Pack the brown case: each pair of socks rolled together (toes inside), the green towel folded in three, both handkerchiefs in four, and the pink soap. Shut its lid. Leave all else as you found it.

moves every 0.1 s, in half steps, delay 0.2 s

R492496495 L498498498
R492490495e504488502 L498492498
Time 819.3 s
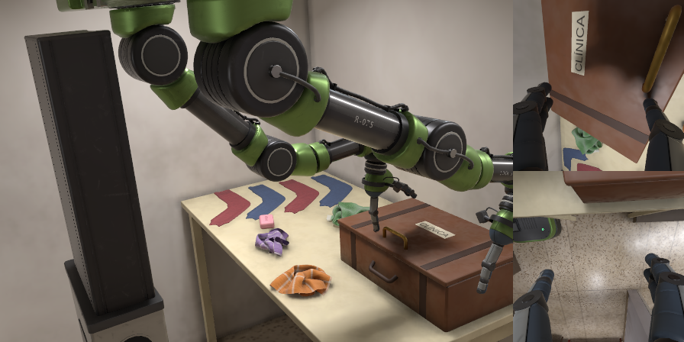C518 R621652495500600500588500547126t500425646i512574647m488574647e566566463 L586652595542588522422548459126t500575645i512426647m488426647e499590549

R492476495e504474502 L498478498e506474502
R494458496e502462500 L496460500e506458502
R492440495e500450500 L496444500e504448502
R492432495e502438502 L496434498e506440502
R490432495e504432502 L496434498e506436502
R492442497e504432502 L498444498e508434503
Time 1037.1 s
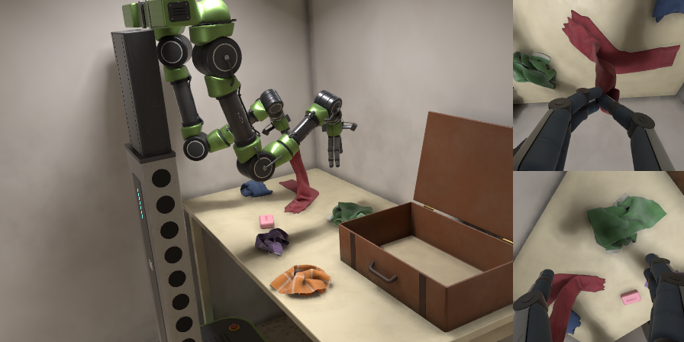C518 R563644711506600503470505405126t500425646i512574647m488574647e487627653 L525644757538592504482503598000t500508646i512496647m488496647e429630740

hold
hold
hold
hold
hold
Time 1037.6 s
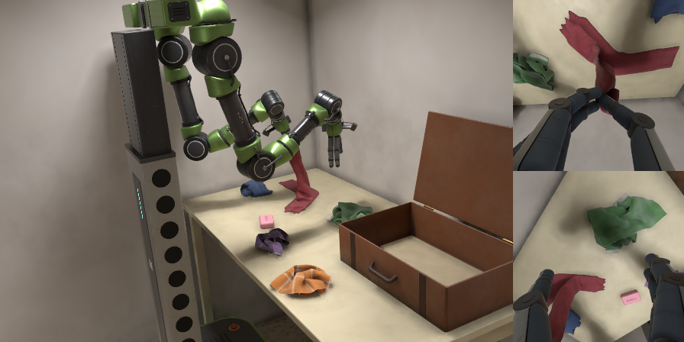C518 R563644711506600503470505405126t500425646i512574647m488574647e487627653 L525645758537593504482503598000t500508646i512496647m488496647e429630740

hold
hold
L501508510500498502500
L504518522498496504500
L505528531498496506500
L507530535498496506500
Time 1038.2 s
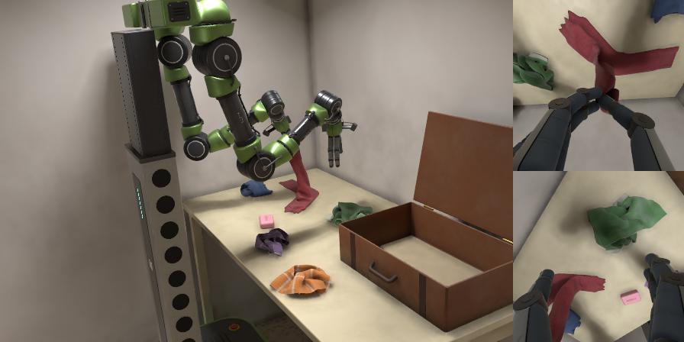C518 R563644711506600503470505405126t500425646i512574647m488574647e487627653 L525646759536593504481503598000t500508646i512496647m488496647e429630741

L507532535498498506500
L507530537500496506500
L507530535500496506500
L507530535500496506500
L507530535498496506500
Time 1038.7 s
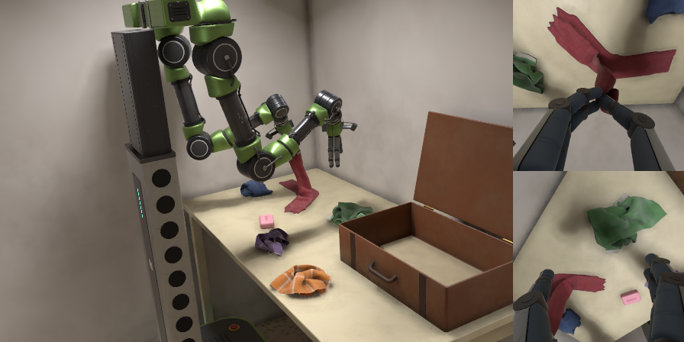C518 R563644711506600503470505405126t500425646i512574647m488574647e487627653 L527652766533595503479504598000t500508646i512496647m488496647e431629741

L507530535498496506500
L507530535497496508500
L505530535499496508500
L503530532499496508500
L501532532500496506500
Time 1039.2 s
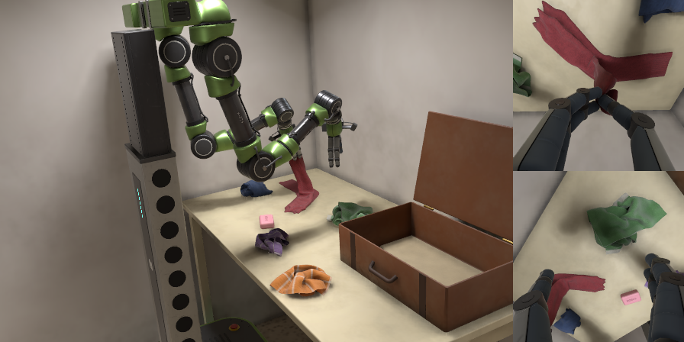C518 R563644711506600503470505405126t500425646i512574647m488574647e487627653 L528659774527596503476504597000t500508646i512496647m488496647e435629743

L501530532498494506500
L502530530498494506500
L501530532497494508500
L500530530499496508500
L501530532499496508500
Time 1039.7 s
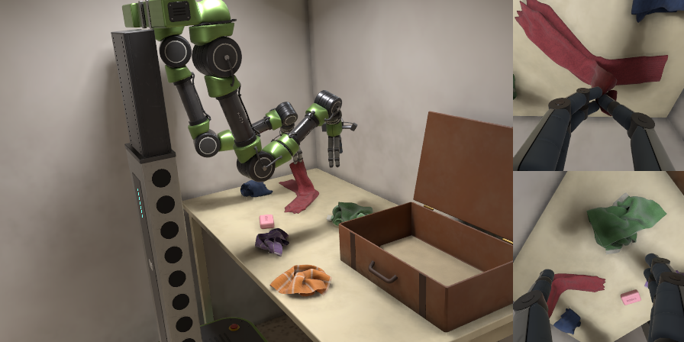C518 R563644711506600503470505405126t500425646i512574647m488574647e487627653 L529666780522597502472505596000t500508646i512496647m488496647e438628745

L501530532499494508500
L497532532497494508500
L495534534497492508500
L493534536499492508500
L493536536499492508500
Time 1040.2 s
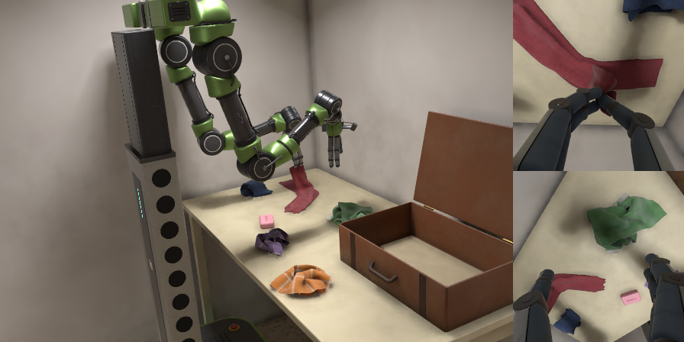C518 R563644711506600503470505405126t500425646i512574647m488574647e487627653 L529673787516599501468504595000t500508646i512496647m488496647e442627747

L493536536499492508500
L493536534499492508500
L493536536499494508500
L491536535499494510500
L491536533499494508500
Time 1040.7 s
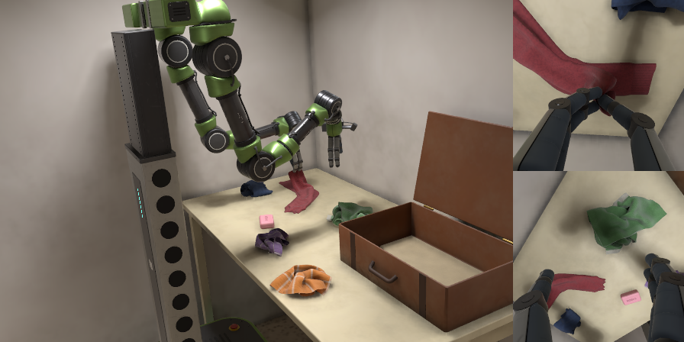C518 R563644711506600503470505405126t500425646i512574647m488574647e487627653 L528681794510599501463503593000t500508646i512496647m488496647e446626750

L489536531499492508500
L487538531500492506500
L487536531500494506500
L487538531500494506500
L487536531500494506500
